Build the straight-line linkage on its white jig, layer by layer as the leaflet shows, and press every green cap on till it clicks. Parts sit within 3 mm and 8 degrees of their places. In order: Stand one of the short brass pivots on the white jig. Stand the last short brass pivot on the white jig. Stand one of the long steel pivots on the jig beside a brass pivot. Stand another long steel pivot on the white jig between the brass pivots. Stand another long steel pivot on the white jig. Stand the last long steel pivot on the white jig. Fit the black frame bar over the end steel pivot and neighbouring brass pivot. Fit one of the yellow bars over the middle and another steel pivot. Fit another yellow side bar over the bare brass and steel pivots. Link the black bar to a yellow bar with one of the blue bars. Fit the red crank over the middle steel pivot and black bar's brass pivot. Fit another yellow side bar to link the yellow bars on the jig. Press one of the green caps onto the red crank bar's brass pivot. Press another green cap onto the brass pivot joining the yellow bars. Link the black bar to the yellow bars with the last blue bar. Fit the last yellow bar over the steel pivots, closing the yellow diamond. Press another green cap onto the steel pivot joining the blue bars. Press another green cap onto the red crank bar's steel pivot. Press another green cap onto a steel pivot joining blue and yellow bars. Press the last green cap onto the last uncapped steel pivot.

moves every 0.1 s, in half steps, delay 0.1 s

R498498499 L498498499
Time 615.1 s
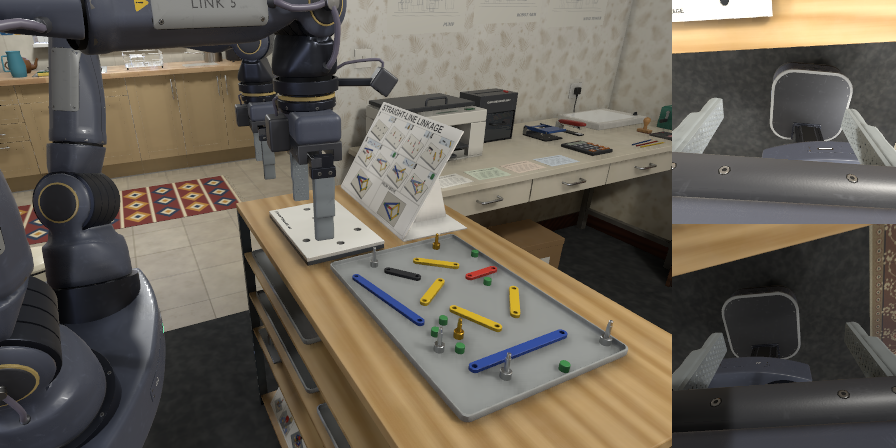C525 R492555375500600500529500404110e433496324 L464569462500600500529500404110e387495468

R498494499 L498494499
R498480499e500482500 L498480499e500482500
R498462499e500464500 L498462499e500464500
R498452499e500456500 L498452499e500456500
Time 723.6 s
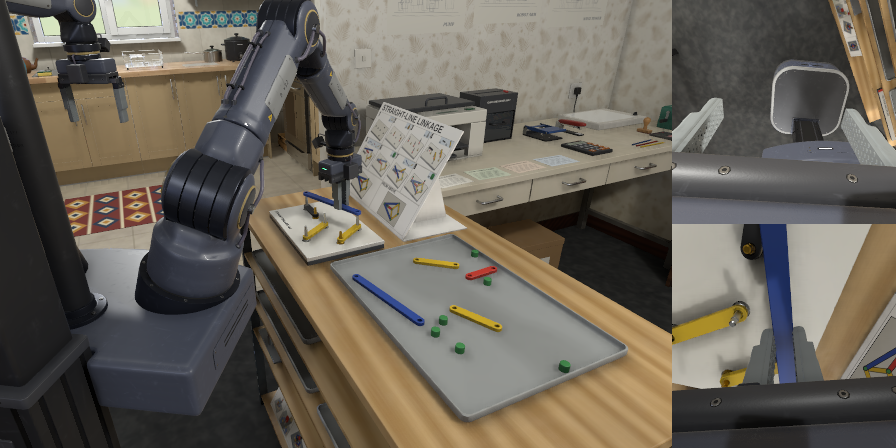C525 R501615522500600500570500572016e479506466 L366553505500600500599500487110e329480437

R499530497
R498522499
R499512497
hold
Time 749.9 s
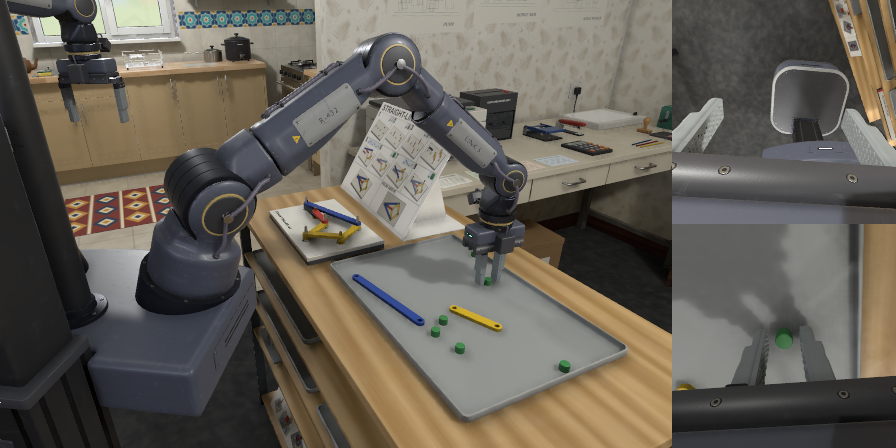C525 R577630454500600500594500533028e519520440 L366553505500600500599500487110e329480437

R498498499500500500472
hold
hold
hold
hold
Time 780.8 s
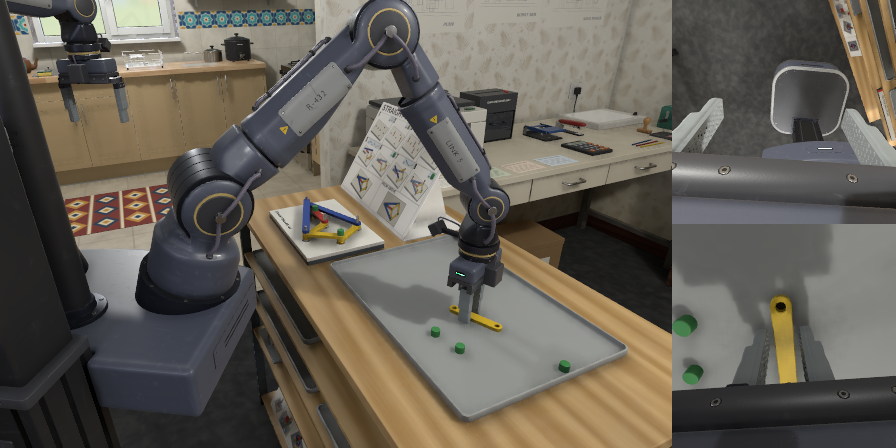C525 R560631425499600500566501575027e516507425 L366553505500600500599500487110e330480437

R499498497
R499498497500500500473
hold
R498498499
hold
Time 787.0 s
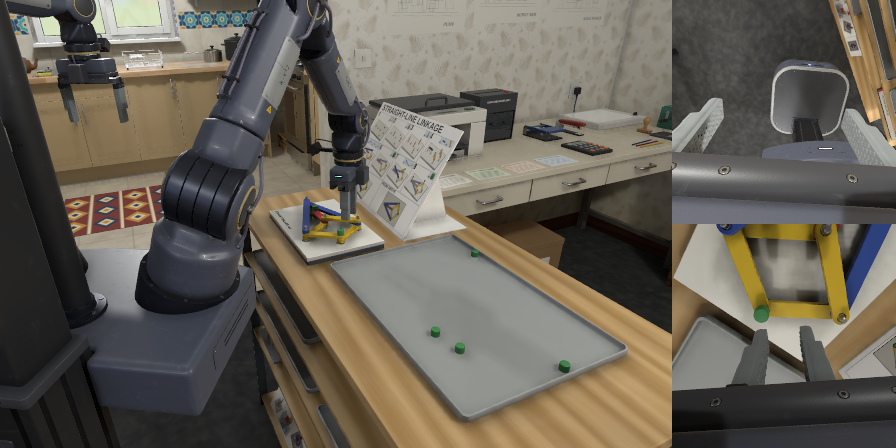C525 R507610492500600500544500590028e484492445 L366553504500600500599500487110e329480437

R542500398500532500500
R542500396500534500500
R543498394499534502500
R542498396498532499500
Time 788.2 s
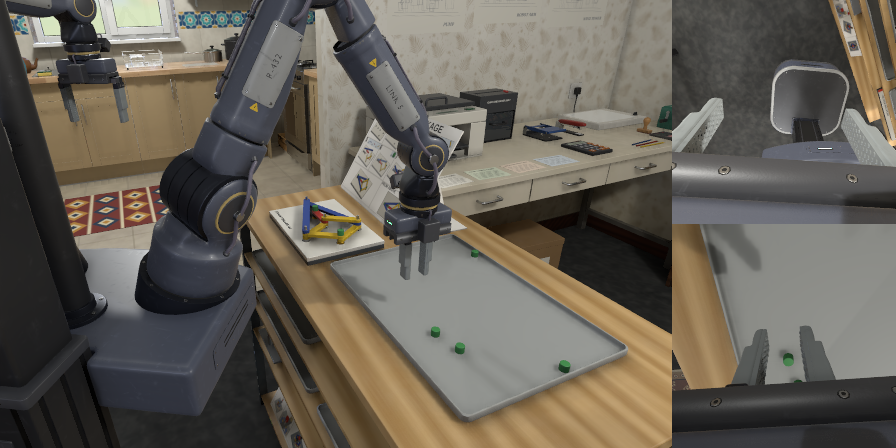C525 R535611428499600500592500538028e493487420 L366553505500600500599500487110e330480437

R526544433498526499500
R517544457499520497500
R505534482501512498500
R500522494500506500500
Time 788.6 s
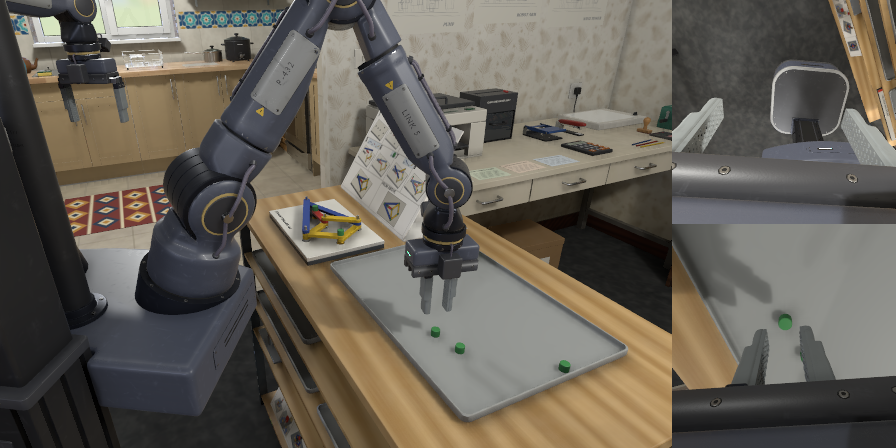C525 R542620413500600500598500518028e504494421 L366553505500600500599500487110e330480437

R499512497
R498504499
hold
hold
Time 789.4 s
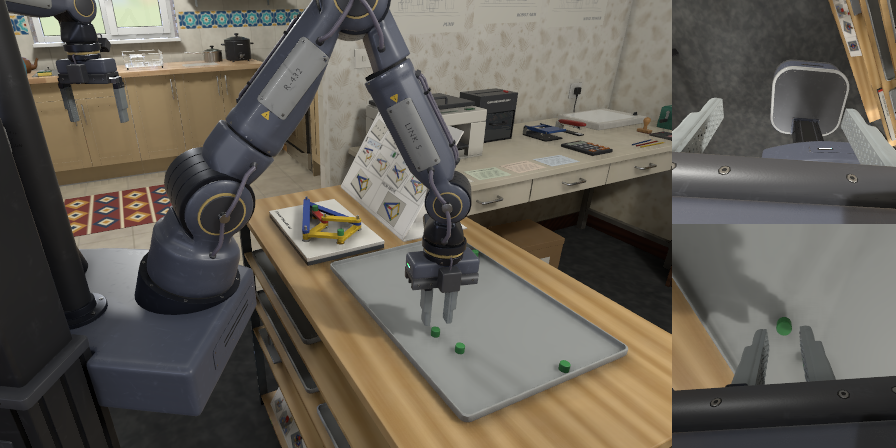C525 R542624412500600500599500516028e506496421 L366553505500600500599500487110e330480437

R498526499
R498522499
R496516499
hold
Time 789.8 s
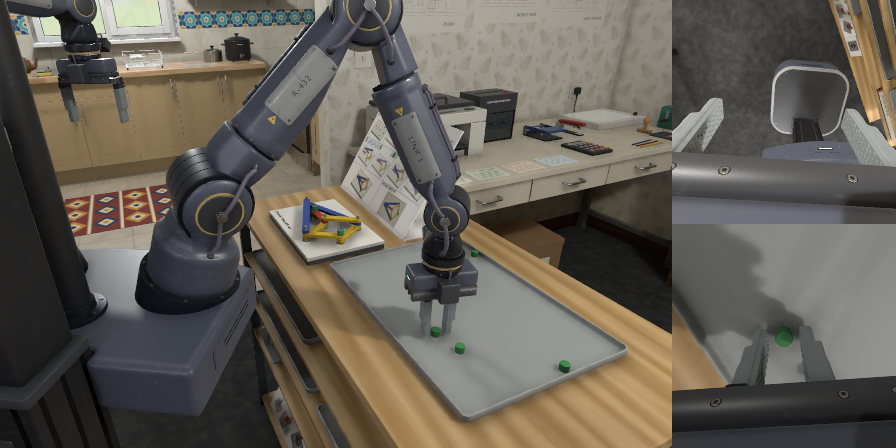C525 R542629413499600500599501516028e510500422 L366553505500600500599500487110e330480437

R498500499
hold
R498498499500500500472
hold
hold
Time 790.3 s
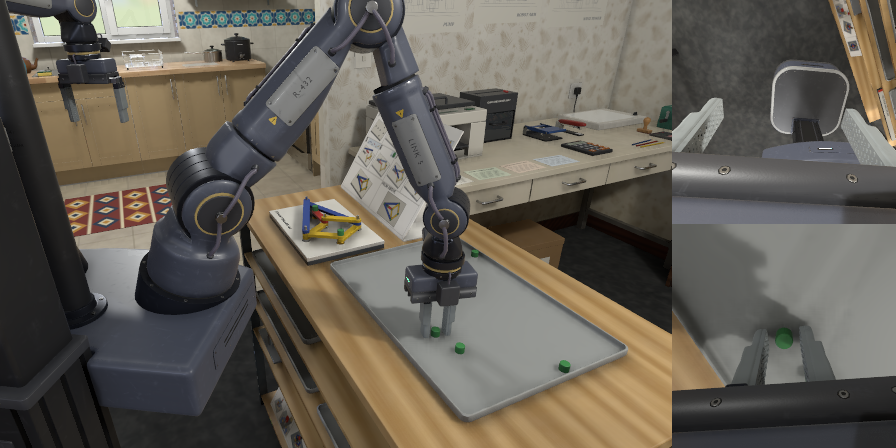C525 R542630413499600500599501516028e510500422 L366553505500600500599500487110e330480437

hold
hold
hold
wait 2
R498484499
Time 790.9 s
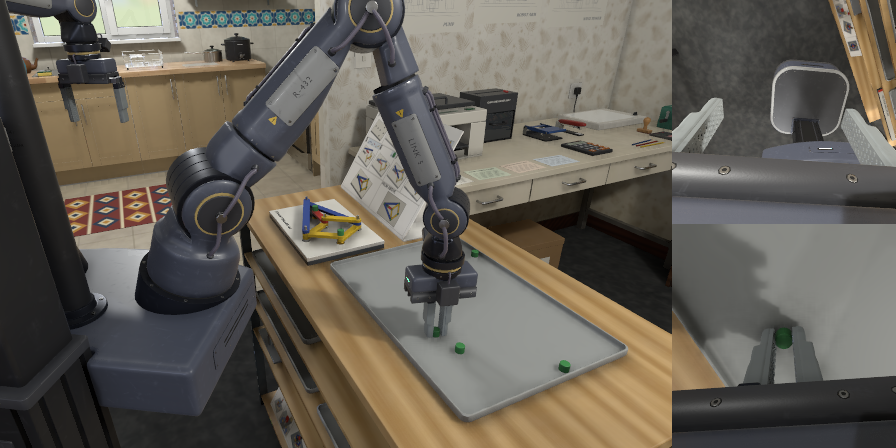C525 R542630413499600500599501516015e510500422 L366553505500600500599500487110e330480437

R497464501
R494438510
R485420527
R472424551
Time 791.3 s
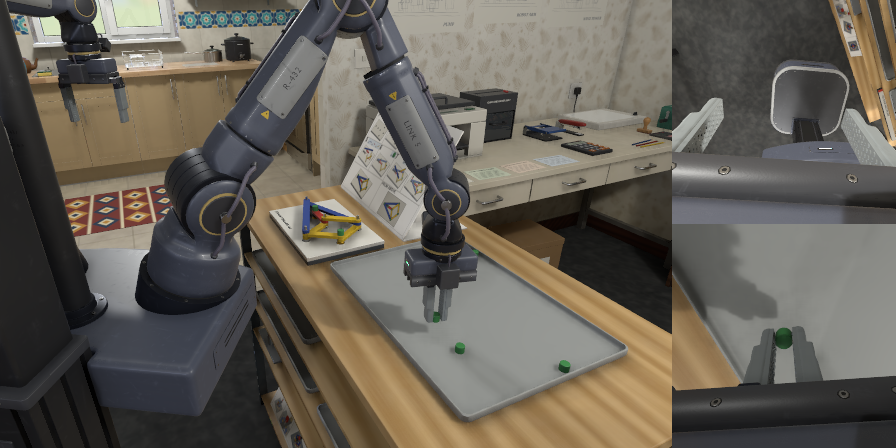C525 R541620415500600500599500516015e505495422 L366553505500600500599500487110e330480437

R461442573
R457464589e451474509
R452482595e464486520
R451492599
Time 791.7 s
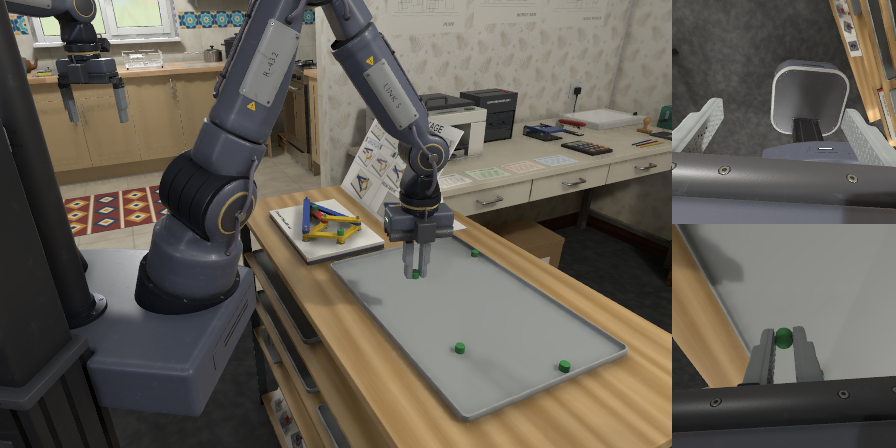C525 R531609434500600500599500516015e489485422 L366553505500600500599500487110e330480437

R452498595
R452498595
R452498597
R452498597
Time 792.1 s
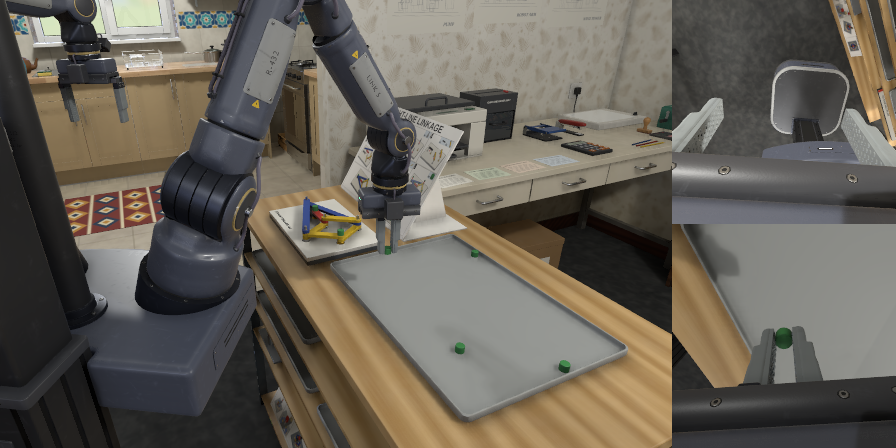C525 R521609456500600499599500516015e485485430 L366553505500600500599500487110e330480437

R451500599
R453500600
R452500597e466514560
R452498595e464516559
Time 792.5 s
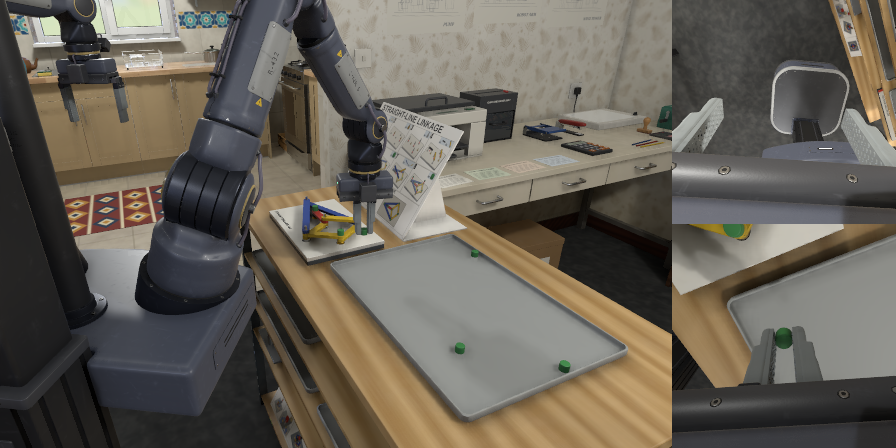C525 R512609475500600499599501516015e481487439 L366553505500600500599500487110e329480437

R452498597
R454498598
R454498598
R452498595
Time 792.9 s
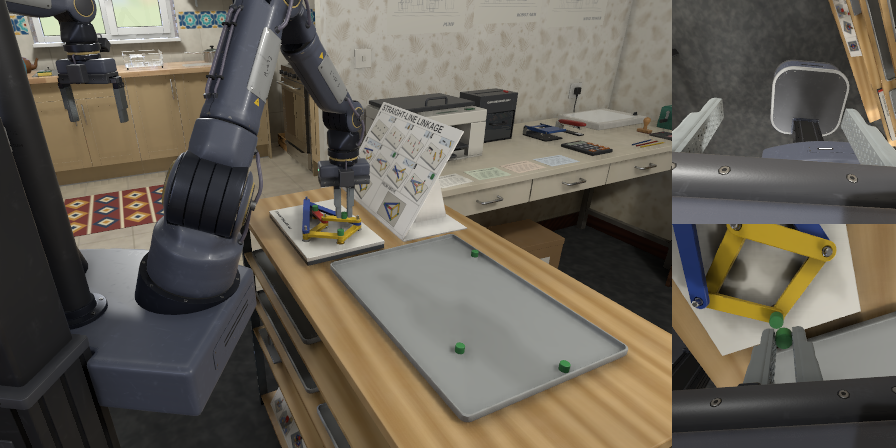C525 R501609497500600499599501516015e473491452 L366553505500600500599500487110e329480437

R452500597
R454500596
R454498596
R454498596
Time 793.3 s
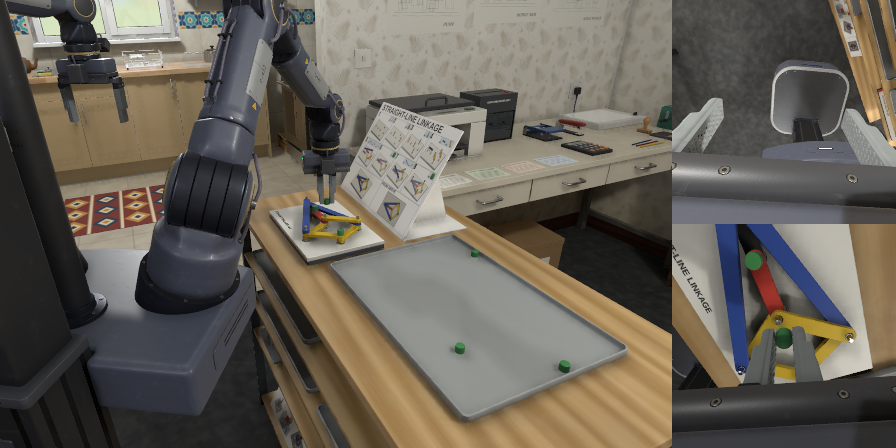C525 R490609518499600499599501516015e466498463 L366553505500600500599500487110e329480437

R452500595
R457502589
R464504576
R474506556e481546533
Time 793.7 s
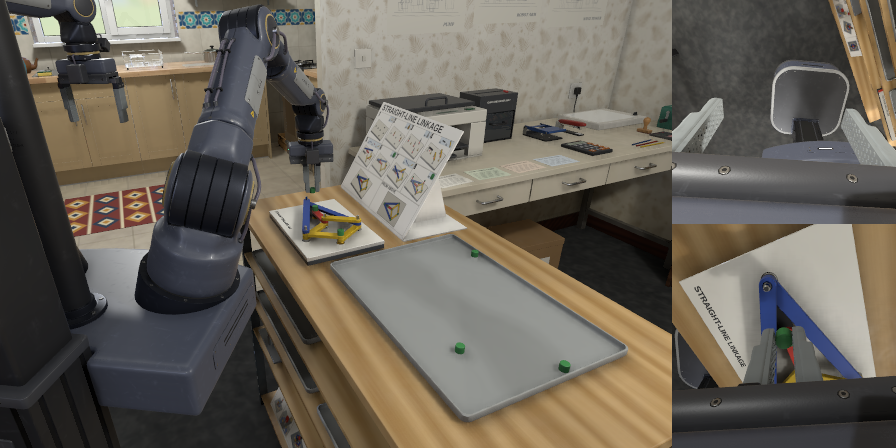C525 R479609541499600499599501516015e459512476 L366553505500600500599500487110e329480436

R483508534
R492508516
R498508506
hold
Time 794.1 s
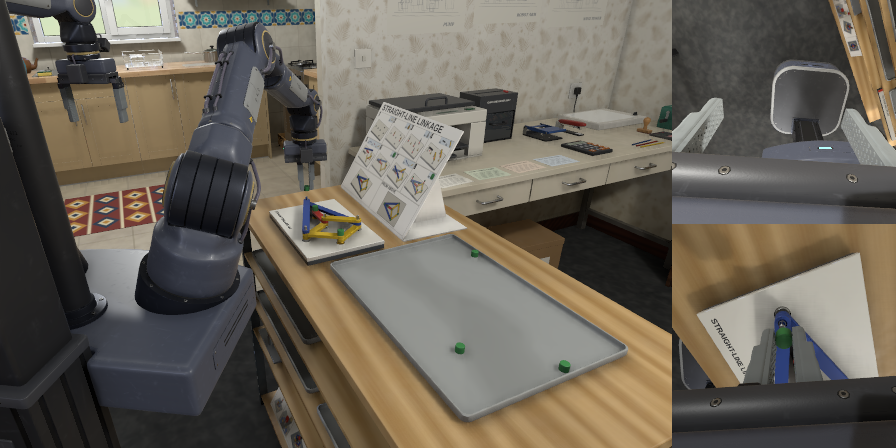C525 R477611546499600500599501516015e457516479 L366553505500600500599500487110e329480436

hold
hold
R498504495
R498512495
R497516497
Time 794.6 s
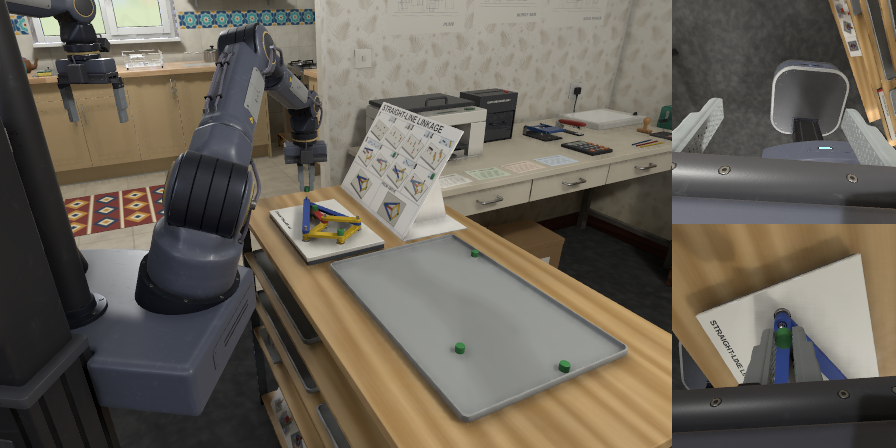C525 R477612546499600500599501516015e457516479 L366553505500600500599500487110e329480436

R499518497
R501518498
R501518498
R500516500
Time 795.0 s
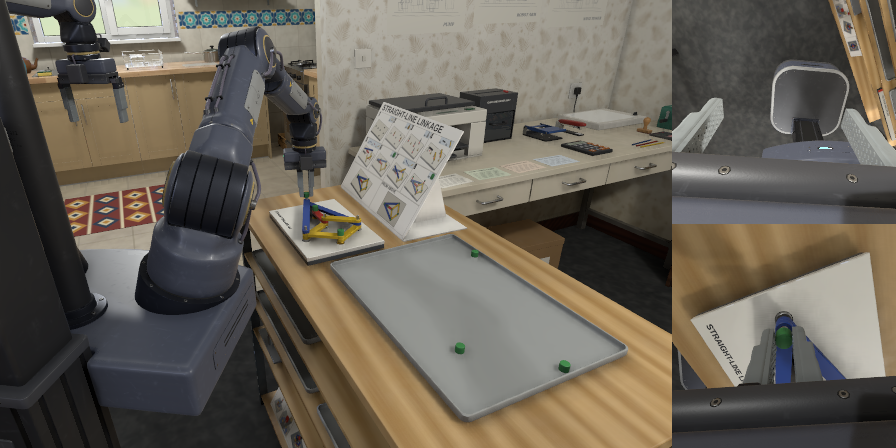C525 R476616545499600500599501516015e457518480 L366553505500600500599500487110e329480436

R501514498
R501512498
hold
hold
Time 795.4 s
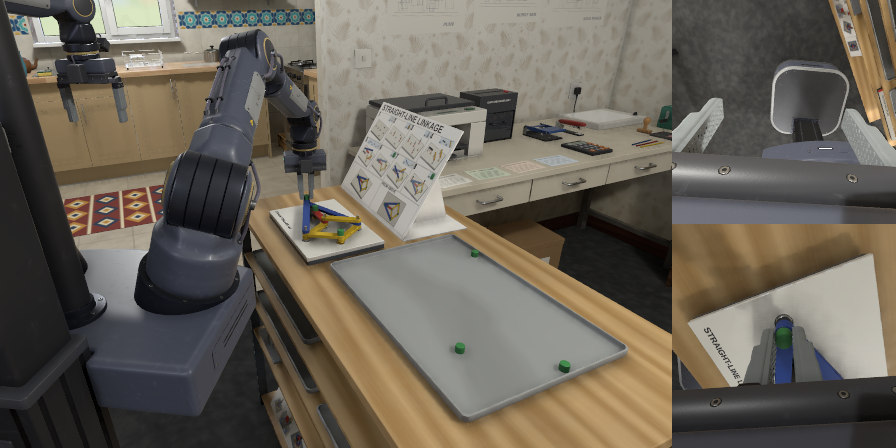C525 R476618545499600500599501516015e458519481 L366553504500600500599500487110e329480437

hold
R501502498
R501494498
R501492498
hold
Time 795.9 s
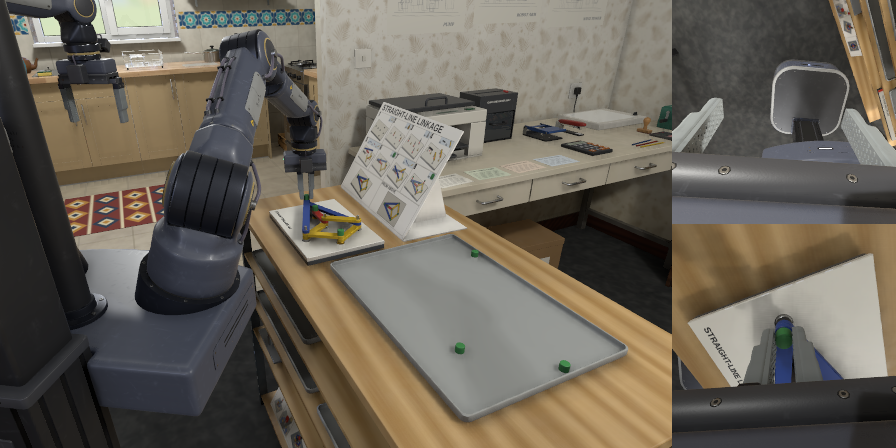C525 R476617545499600499599501516015e458519480 L366553505500600500599500487110e329480437

hold
hold
hold
R501502498
R501506498500500500510
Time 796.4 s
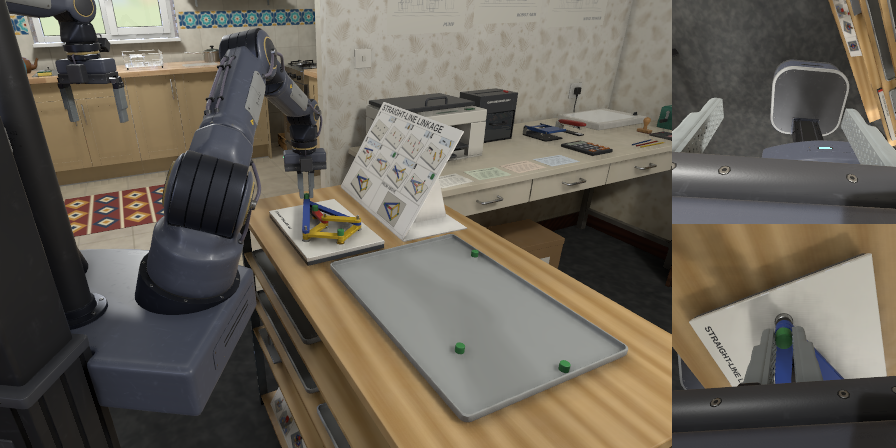C525 R476617545499600500599501516015e458519480 L366553505500600500599500487110e329480436

R501506498
hold
hold
hold
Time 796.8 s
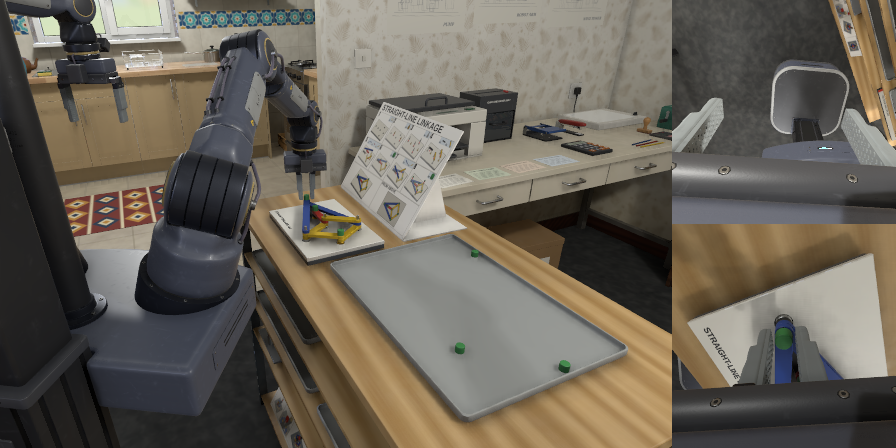C525 R476618545499600500599501516025e458519481 L366553505500600500599500487110e329480436

hold
R499494497500500500503
R499482497
R503470493
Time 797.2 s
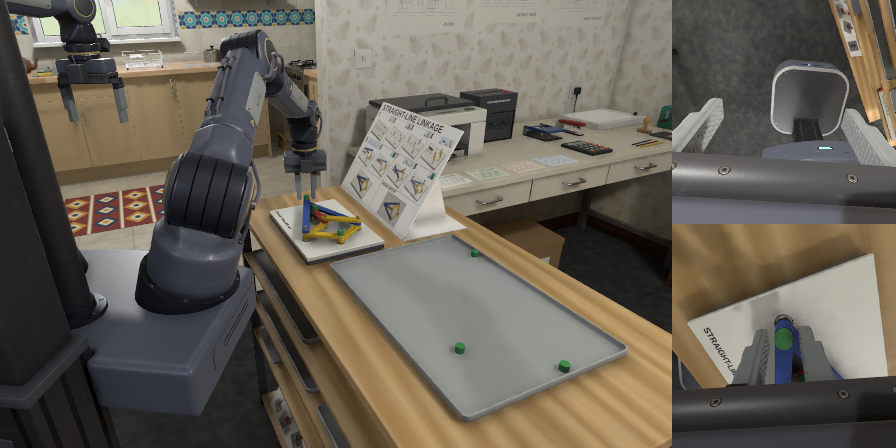C525 R476618545499600499599501516028e458519481 L366553505500600500599500487110e329480436

R514466469500504500500
R526468444500506500500
R539478421500508500500
R548490405500510500500
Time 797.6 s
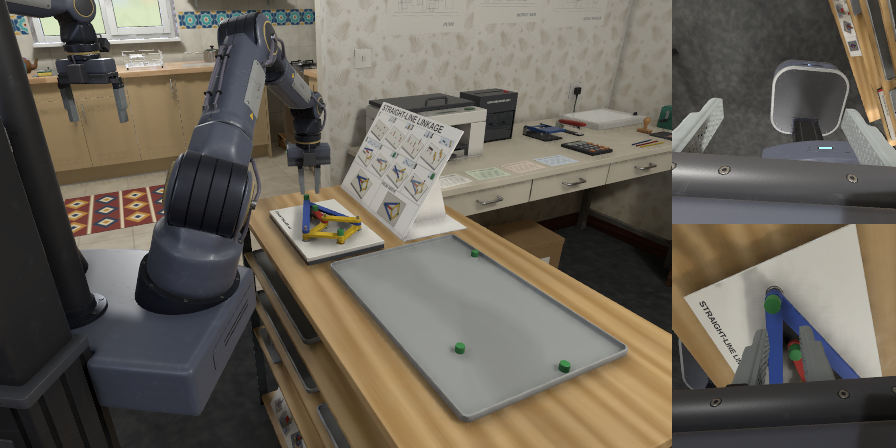C525 R482611535499600500599501512028e460508473 L366553505500600500599500487110e329480436

R550498399500510500500
R550498399500510500500e521456457
R549498401500510500500
R550498399500510500500
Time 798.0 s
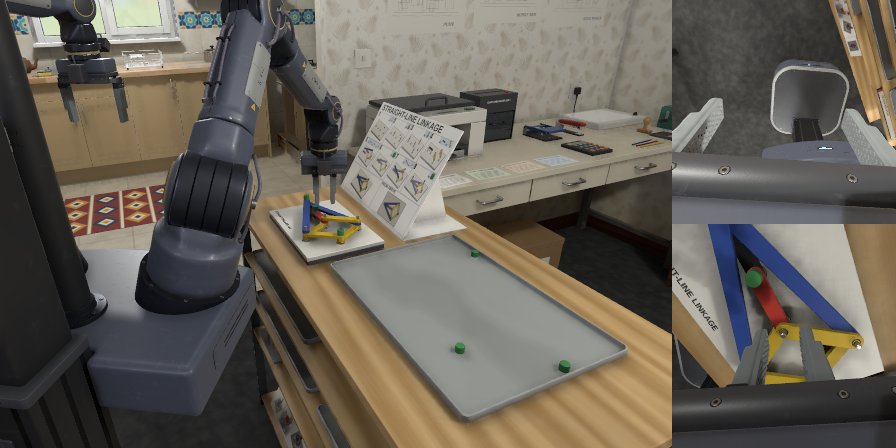C525 R493610514499600501600501505028e466498463 L366553505500600500599500487110e329480437

R550500397498510499500
R548498398498510499500
R546498402498510499500
R550498399500510500500
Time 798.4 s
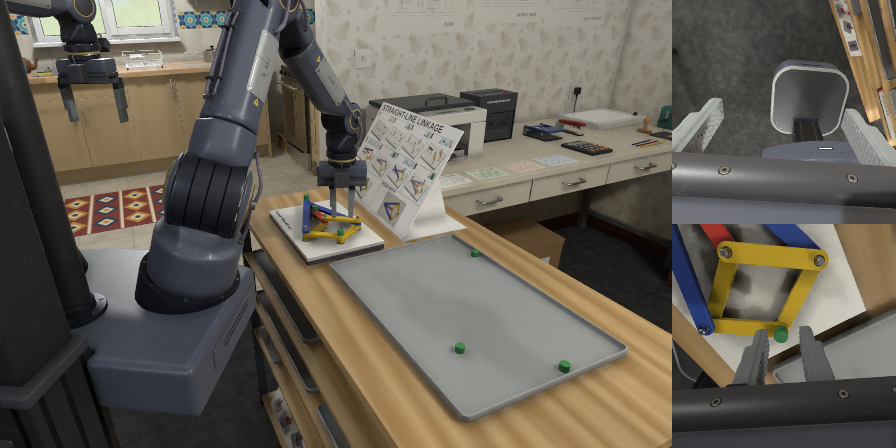C525 R503610495500600500600500498028e471493455 L366553505500600500599500487110e329480437

R550498397500510500500
R548498398500510500500
R546500402498510499500
R546500402498510499500
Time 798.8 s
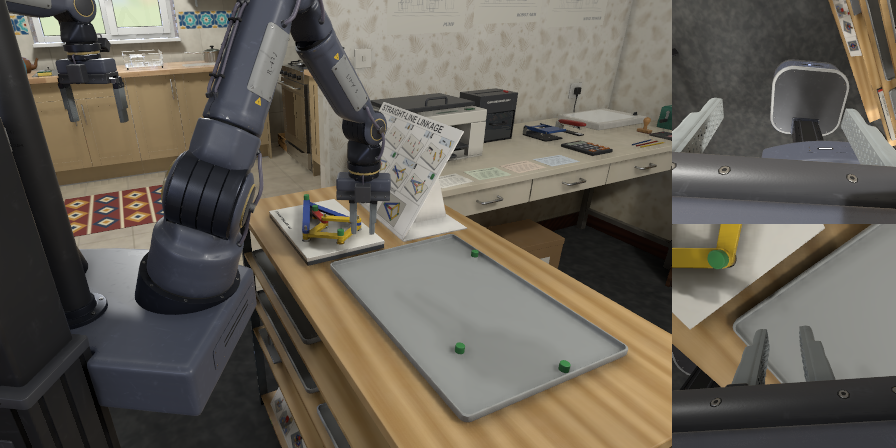C525 R515610470499600500599501489028e481488441 L366553504500600500599500487110e329480437

R546498402500510500500
R549498401500510500500
R547498400500510500500e520498465
R547498400498510499500e519500469
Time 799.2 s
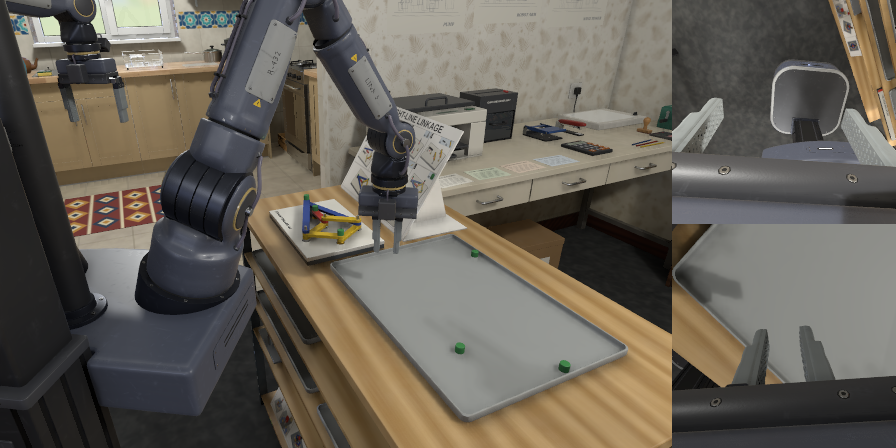C525 R525610451499600500598501483028e486487432 L366553504500600500599500487110e329480437

R546500402498510499500e523502468
R546500402500510500500e526506471
R550498399501510498500e526508476
R549498401499508497500
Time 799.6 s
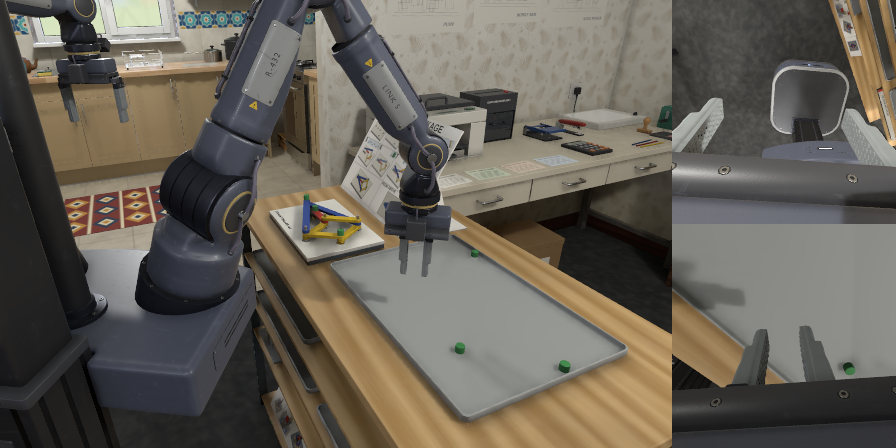C525 R537610427500600501597501474028e493488424 L366553504500600500599500487110e329480437

R547504400498508499500
R545512401500510500500
R538528418500510500500
R530544434500508500500
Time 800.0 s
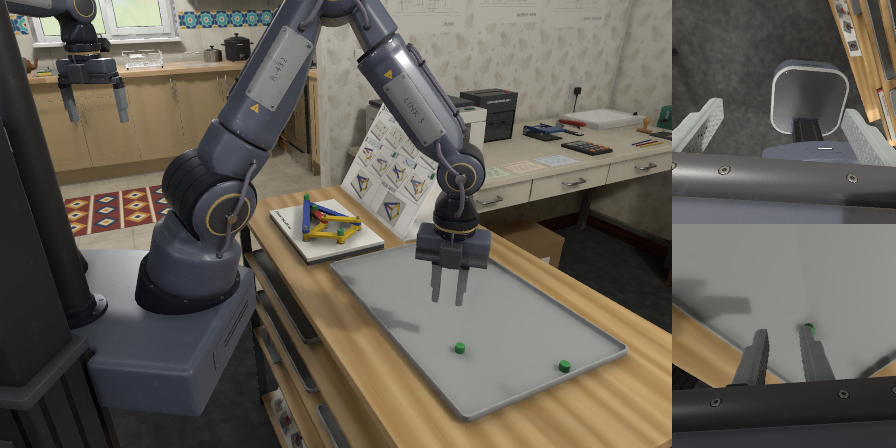C525 R546612409500600500595500468028e499491422 L366553505500600500599500487110e330480437

R518544460498506499500
R507536481499504497500
R500522494
R499510497
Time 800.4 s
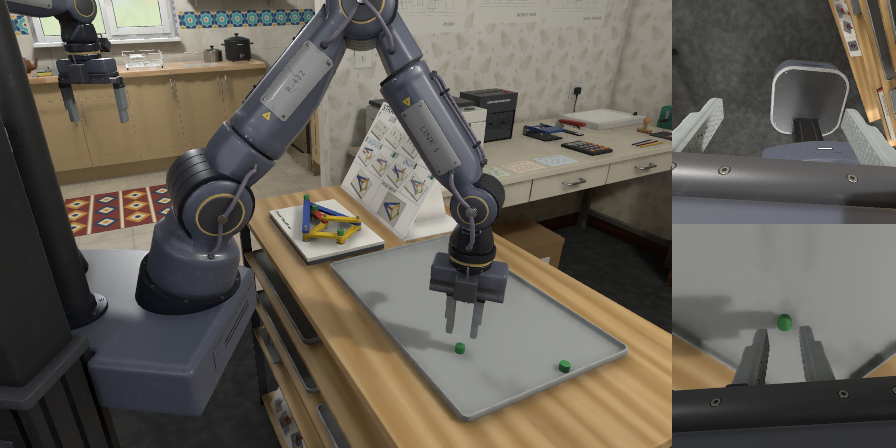C525 R550622402500600500594500465028e509499421 L366553505500600500599500487110e330480437

R498504499
hold
hold
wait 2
R498506499
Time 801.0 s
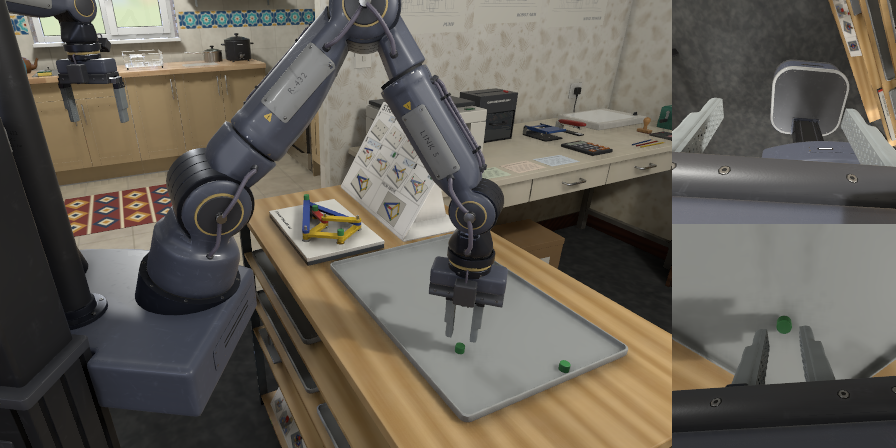C525 R550623402500600500594500465028e510500421 L366553505500600500599500487110e330480437

R498516499
R498524499
R499528497
R499524497
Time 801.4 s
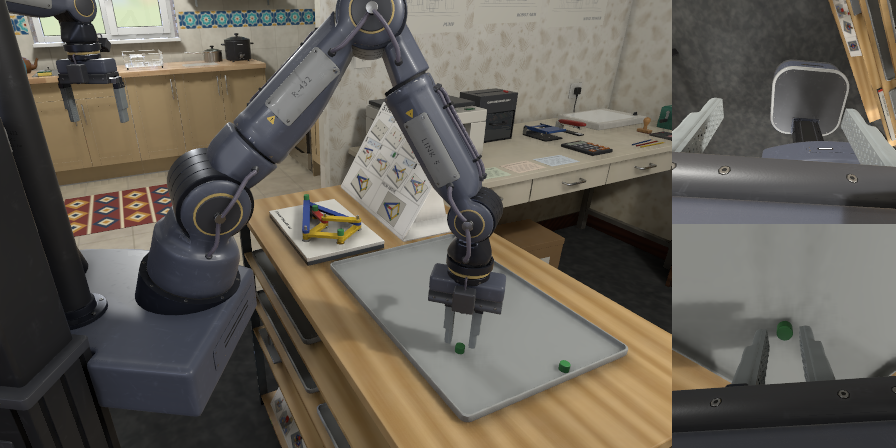C525 R550627402500600500594500465028e512502422 L366553505500600500599500487110e330480437

R498514499
R498506499
hold
hold
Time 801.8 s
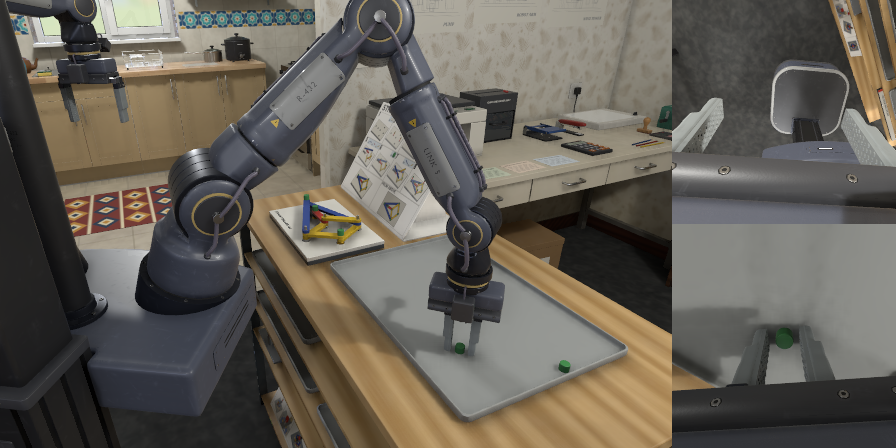C525 R550630402500600500594500465028e514505421 L366553505500600500599500487110e330480437

R498498499500500500472
hold
hold
hold
hold
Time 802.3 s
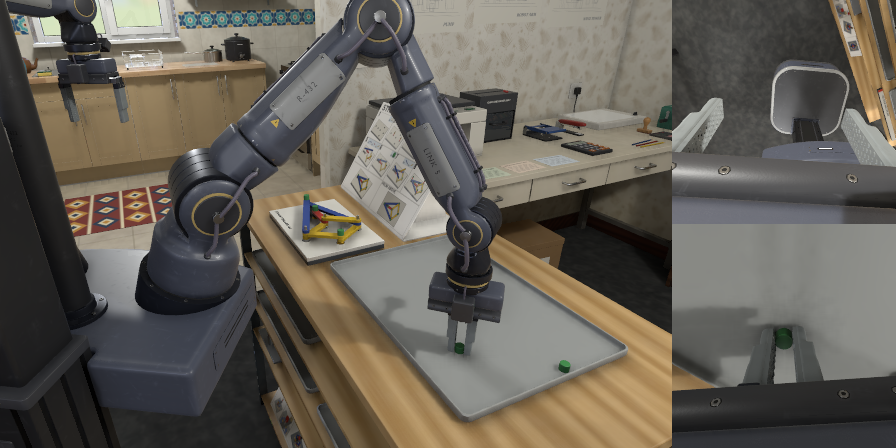C525 R550630402500600500594500465015e514505422 L366553505500600500599500487110e330480437

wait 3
R499484497
R498466499
R494440510
R487424523
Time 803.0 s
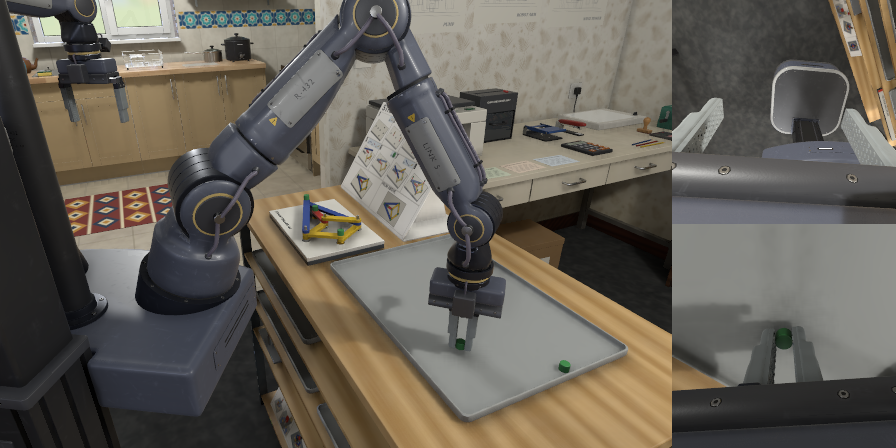C525 R550625402500600500594500465015e509499422 L366553504500600500599500487110e330480437

R472428545
R461440567
R456462581
R453480589e453474516
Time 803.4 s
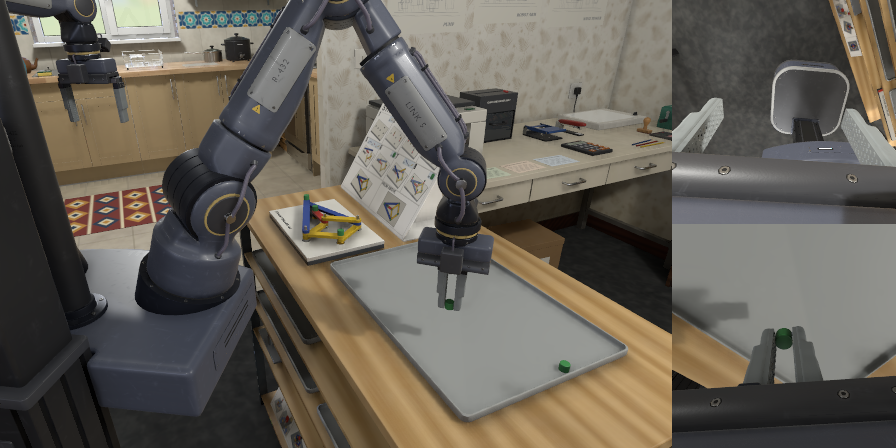C525 R544611414501600500594499465015e495489422 L366553505500600500599500487110e330480437

R452490591
R449496592
R449498594
R449500594
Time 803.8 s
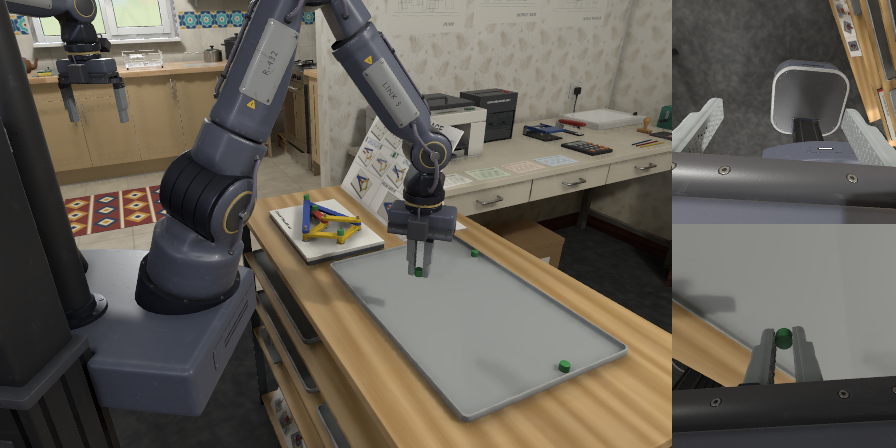C525 R535609432500600499594500465015e490486425 L366553505500600500599500487110e330480437

R451500593
R452498591
R451498593
R449498592e467506552
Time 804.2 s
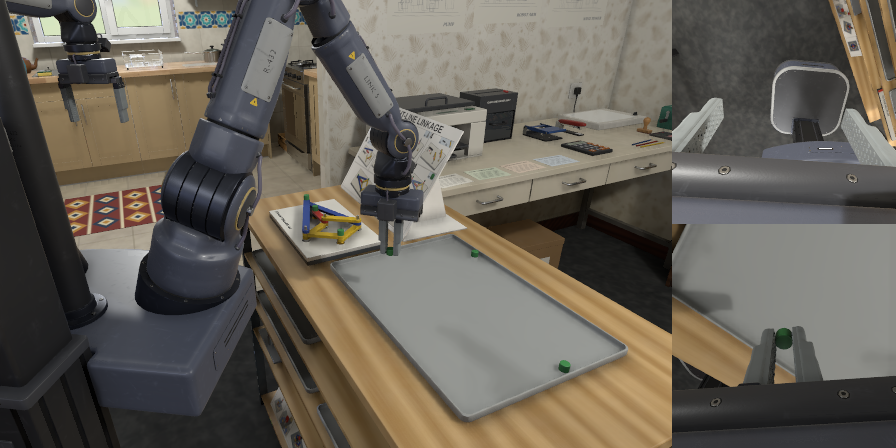C525 R524609452500600499594500465015e484486433 L366553505500600500599500487110e330480437

R451498595
R451498595
R451500593
R452500591
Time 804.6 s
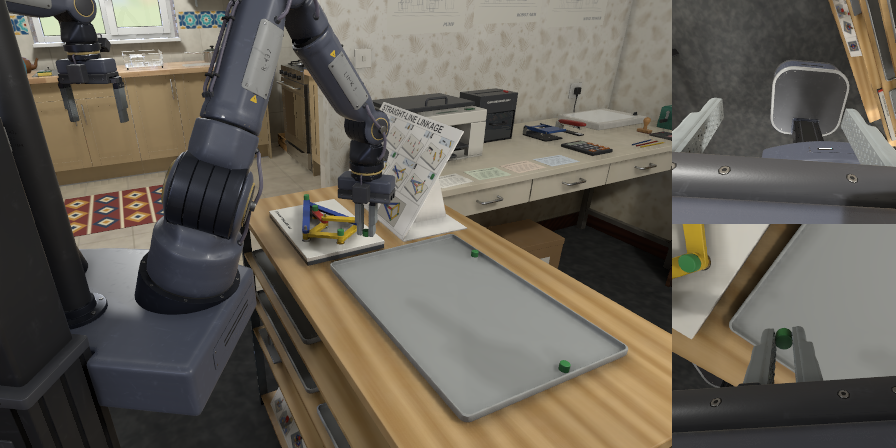C525 R511609475500600499594500465015e474488446 L366553505500600500599500487110e329480437

R452498591
R451498593
R451500593
R453500589
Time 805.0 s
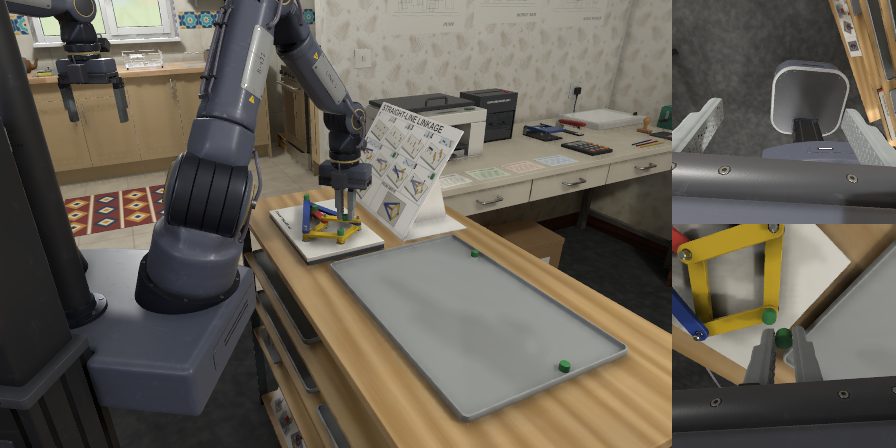C525 R500609496500600499594500465015e466493457 L366553505500600500599500487110e329480437

R458502580
R463504569e470530540
R472506551
R484508530
